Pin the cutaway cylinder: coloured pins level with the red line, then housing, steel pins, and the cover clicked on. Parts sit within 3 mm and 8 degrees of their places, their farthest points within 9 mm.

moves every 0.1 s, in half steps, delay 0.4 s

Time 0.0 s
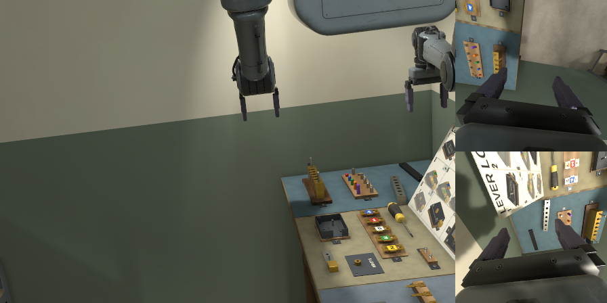C517 R643616680500600500400500498094e637570590 L515612694500600500400500498094e512561604

hold
B500500503
B500500510
B500500520
B500501530
B499501540
B499501548
B499501555
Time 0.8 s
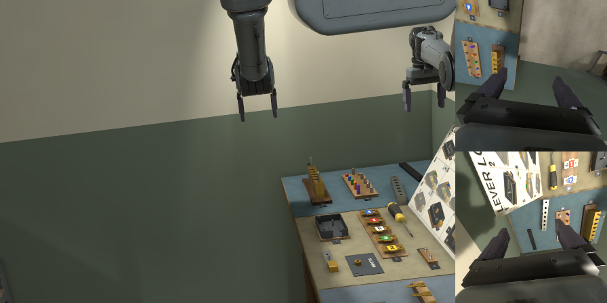C517 R641616682500600500400500496094e636570591 L511612693500600500400500496094e511561603

B499501562
B499501568
B500502572
B500502576
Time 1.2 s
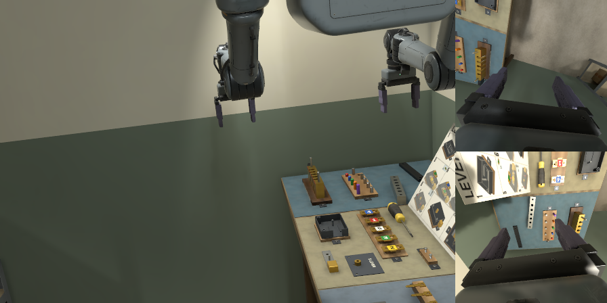C517 R621616689500600500401500483094e630570598 L492612683500600500401500483094e504561595

B499502577
B498501578
B499501577
B499501575
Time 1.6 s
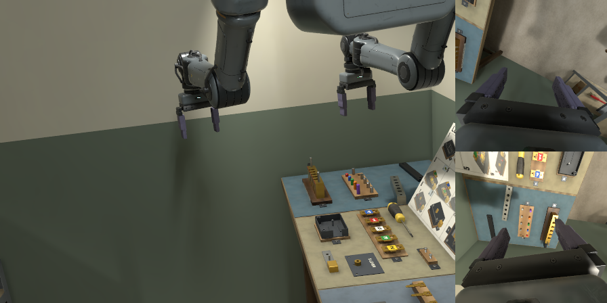C517 R588616696500600500407500462094e617570608 L463612662500600500407500462094e495561579

B499502571
B499502566
B500501561
B500501554
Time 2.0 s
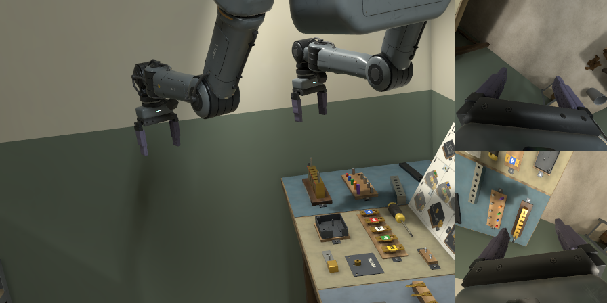C517 R550616694500600500419500441094e599570617 L437612632500600500419500441094e487561559

B499501546
B499501538
B500500529
B500500518
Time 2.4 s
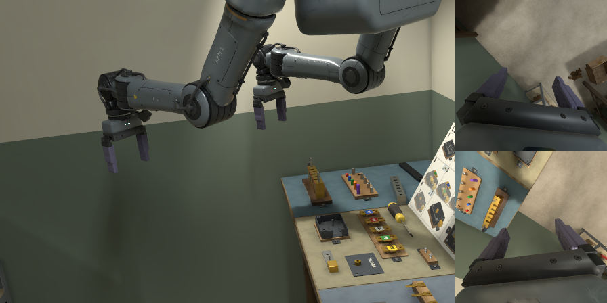C517 R519616686500600500433500426094e582570620 L421612602500600500433500426094e485561540

B500500508
hold
hold
hold
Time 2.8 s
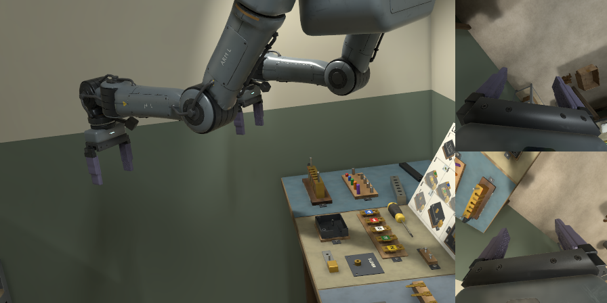C517 R504616680500600500441500419094e572570620 L415612585500600500441500419094e486561529

hold
R520502518500498500460
R542504538500498500460
R561504553500498500460
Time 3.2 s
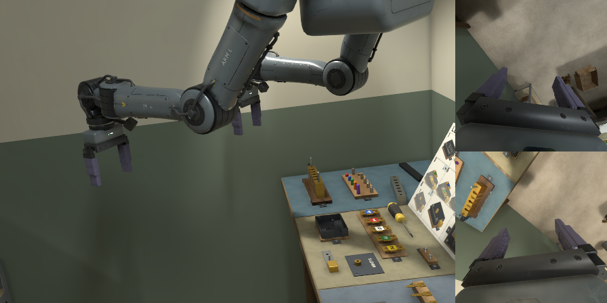C517 R503616679500600500442500419094e571570620 L415612584500600500442500419094e486561528

R568504560500496500500
R574504561500496500500
R576504557500496500460
R581502553502496500460
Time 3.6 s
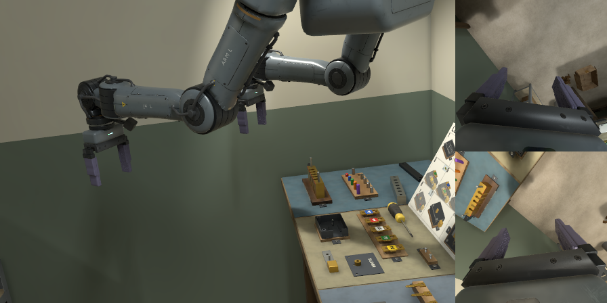C517 R509617685500600500443500418094e573570621 L415612584500600500442500419094e486561528

R583500546502496500467
R586498542500496498500
R588496538
R589494532500496500500
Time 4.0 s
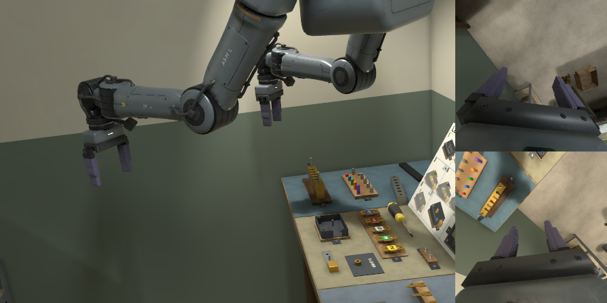C517 R526618698500600500445500416047e577571624 L415612584500600500442500419094e486561528

R591492524
R592490519500496500500
R594488515500494498500
R595488507
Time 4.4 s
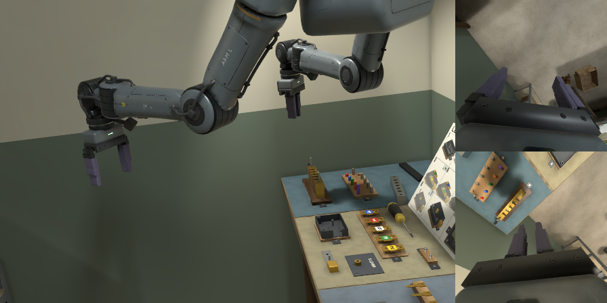C517 R545617708500600500448500415021e583571626 L415612584500600500442500419094e486561528

R595486503500496500500
R594486499500496500500
R590486500500496500500
R578488499
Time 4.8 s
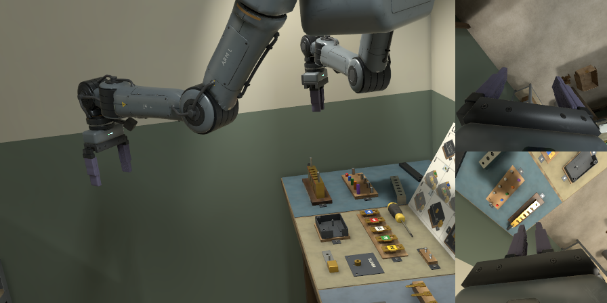C517 R569614712500600500451500413021e589573625 L415612584500600500442500419094e486561528

R562490498500498498500
R536494499
hold
R500500500500500500500
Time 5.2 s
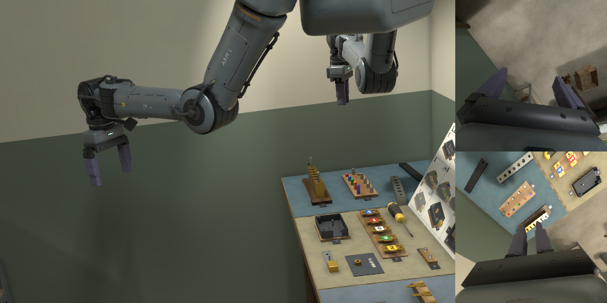C517 R588611712499600500454499411021e593574624 L415612584500600500442500419094e486561528

hold
R498502500
R498506500 L500504500
R500514500e500514500 L500514500e500514500
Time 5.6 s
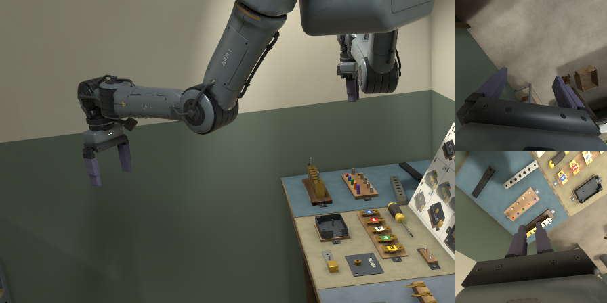C517 R593610712500600500454500411021e594574624 L415612584500600500442500419094e486561528

R500522500e500526500 L500524500e500526500
R500530500e500534500 L500532500e500534500
R500538500e500538500 L500536500e500538500
R500548500e500542498 L500546500e500542500
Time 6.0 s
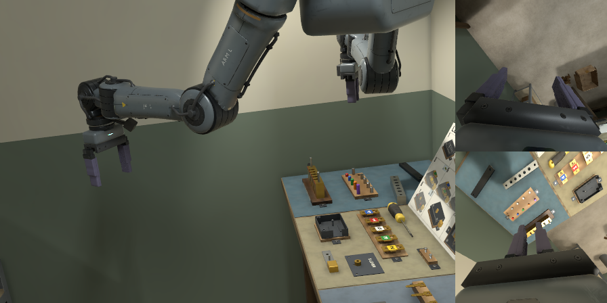C517 R593611712500600500454500411021e594574624 L415612584500600500442500419094e486561528

R500552500e502542498 L500552500e500542500
R500546500e502542498 L500548500e500540500
R500540500e500540500 L500540500e500540500
R500540500e500540500 L500538500e500540500
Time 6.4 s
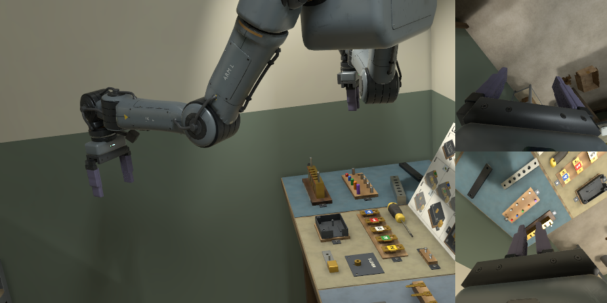C517 R593621712500600500454500411021e594583624 L415622584500600500442500419094e486570528

R500540500e500540500 L500540500e500540500
R500538500e500540500 L500538500e500540500
R500538500e500540500 L500540500e500540500
R500538500e498540500 L500538500e500540500
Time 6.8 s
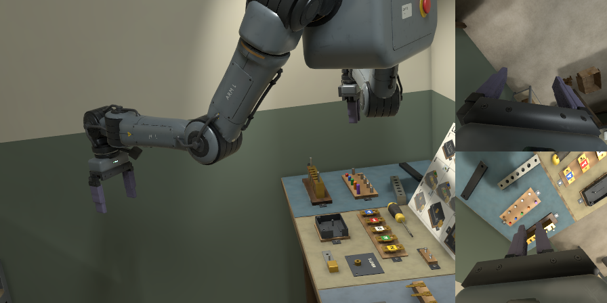C517 R593630712500600500454500411021e594590624 L415631584500600500442500419094e486577528

R500540500e500540500 L502540500e500540500
R500538500e500540500 L500538500e500540500
R500540500e500540500 L500542500e500540500
R500538500e500540500 L500538500e500540500
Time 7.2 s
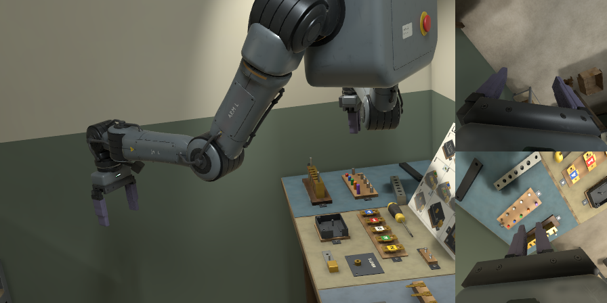C517 R593639712500600500454500411021e594599624 L415640584500600500442500419094e486586528

R500540500e500540500 L500538500e500540500
R500542500e500540500 L500540500e500540500
R500540500e500540500 L500542500e500540500
R500538500e500540500 L500540500e500540500
